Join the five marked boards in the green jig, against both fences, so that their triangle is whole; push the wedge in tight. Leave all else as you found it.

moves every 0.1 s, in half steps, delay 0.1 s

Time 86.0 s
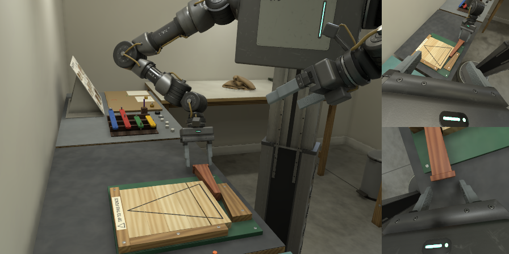C519 R513623503510591459403500477066e446539559 L552544418438558553575522563110e657509393

hold
R500500500498500500460
R500498500498500500460
R500498500500500500460
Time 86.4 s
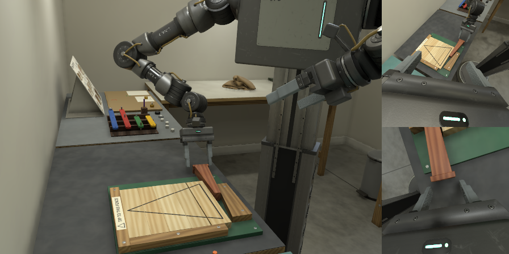C519 R513623503510591459403500477066e446539560 L552544417438558553575522563110e657509393

R500498498500500500460
R501500496500500500469
R502500492
R504500484
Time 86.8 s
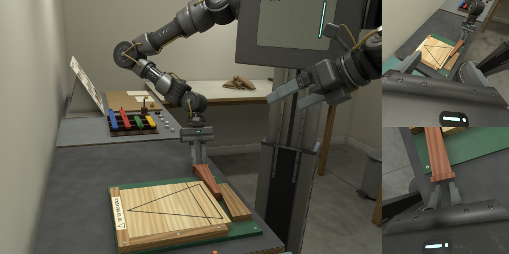C519 R513623502510591459403500477018e446539559 L552544417438558553575522563110e657509393

R505502477
R507502469
R508500465
R509500461
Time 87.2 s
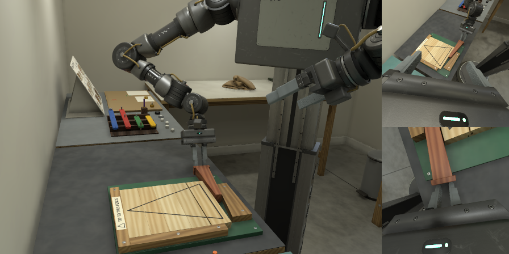C519 R514623497510590459403500477019e446540555 L552544418438558553575522563110e657509393

R509500461
R509500461
R509500461
R512496447
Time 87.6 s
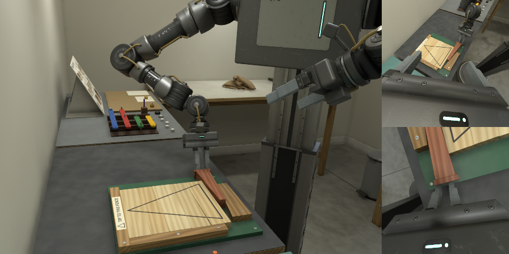C519 R515624492510591460403500476018e447542545 L552544418438558553575522563110e657509393

R514496438
R515496434 L505504489
R515496436
R513496442
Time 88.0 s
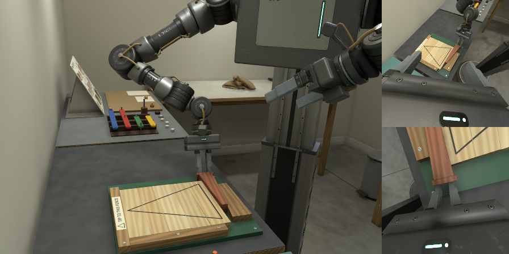C519 R517624485510592461403500476018e447542535 L552544418438558553575522562110e657509393

R512494447
R511494451
R509494453
R510494449
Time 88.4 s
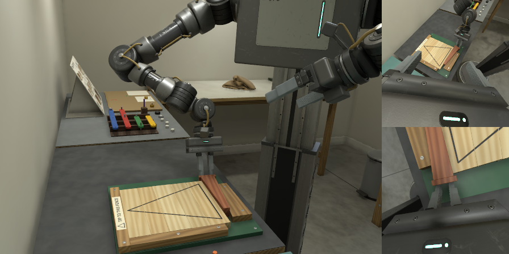C519 R518624481509592462403500476019e449542528 L552544419438558553575522562110e657509393

R510494447 L503504488
R513492445
hold
hold
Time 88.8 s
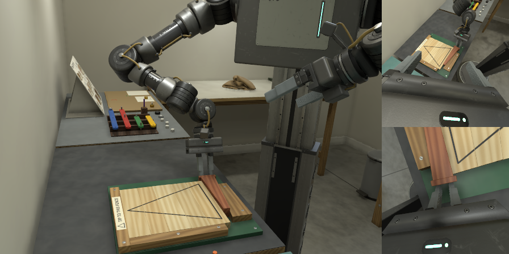C519 R518624481509593463403500476019e449542525 L552544419438558553575522562110e657509393

hold
R511492453
R509490461e498500508
R503492476e495500523
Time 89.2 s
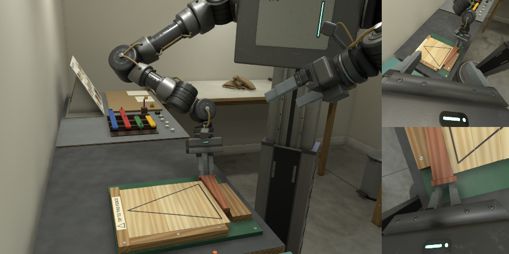C519 R518624481509592463403500476019e449542525 L552544419438558553575522562110e657509393

R500492490e493502541
R498492508e492504554
R495486523e491500555
R492480533e488492551 L500500502
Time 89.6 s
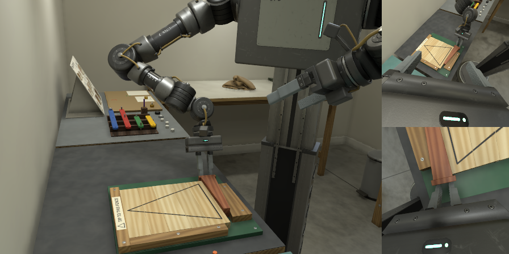C519 R517623482510591460403500477019e448541530 L553544417438558553575522563110e658509393

R493472531 L497498505
R495474521
R497480512
R500488500
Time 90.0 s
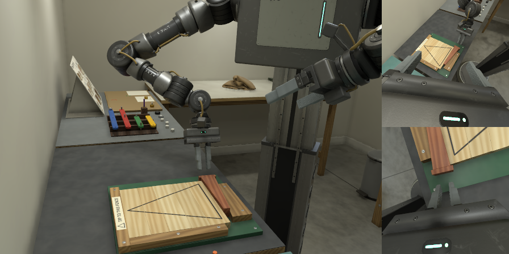C519 R516618488510591459403500477019e445539538 L552544418438558553575522563110e657509393

L503500497
hold
L502500500
R498498500500500500540
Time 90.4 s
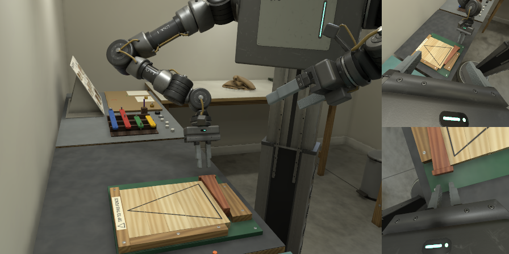C519 R516617487510591459403500477019e445538538 L552544417438558553575522563110e657509393

R495492495500500500540 L500500500
R488486489500498500540
R476472478500498500540
R466460470500498500540
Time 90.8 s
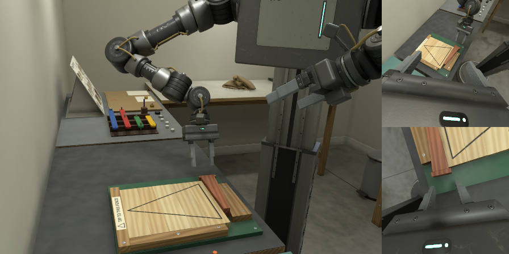C519 R514615486510590459403500476055e444536537 L552544417438558553575522563110e657509393

R461450464502496500540
R457448463502494500533
R456446461
R456448461500496500500
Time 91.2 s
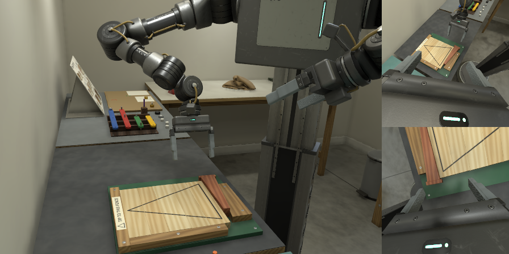C519 R506605479511591459404500473110e440524530 L552544417438558553575522563110e657509393

R459450464500496500500
R462454467500496500500
R473466475
R481478483500498502500
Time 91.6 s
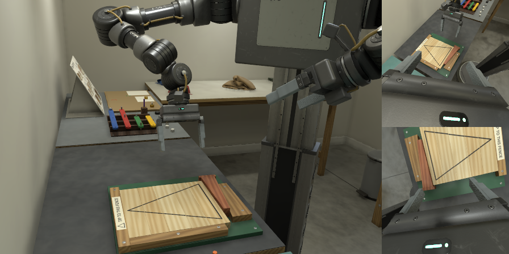C519 R498595471513590459404500471110e436512528 L552544417438558553575522563110e657509393

R492490492
hold
R500500500
hold
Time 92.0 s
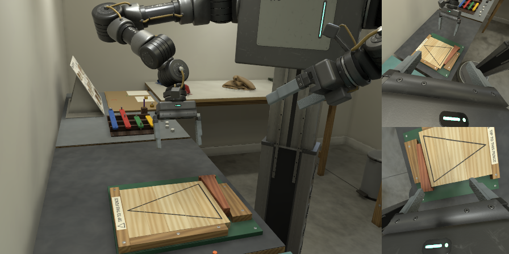C519 R496593470512591459404500470110e436509528 L552544417438558553575522563110e657509393

hold
hold
hold
hold
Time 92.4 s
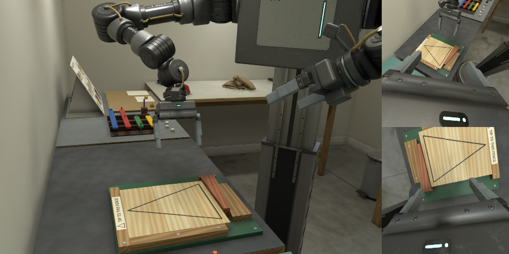C519 R496593470512591459404500470110e436509528 L552544417438558553575522563110e657509393

hold
hold
hold
hold
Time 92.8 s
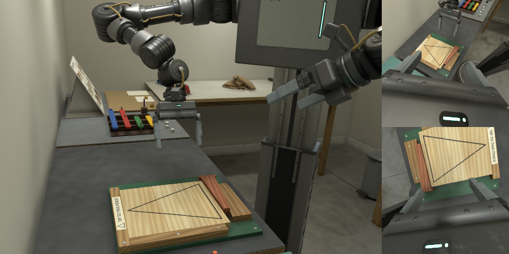C519 R496593470512591459404500470110e436509528 L552544417438558553575522563110e657509393

done
